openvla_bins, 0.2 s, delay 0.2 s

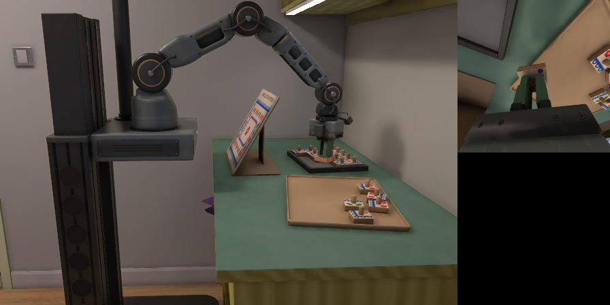R 311 -3 1282, 0 97 23, 69 17 -70, 11. Base. Camera 406, 0 -97 -24

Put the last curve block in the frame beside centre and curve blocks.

137 119 164 127 161 137 0 128 128 128
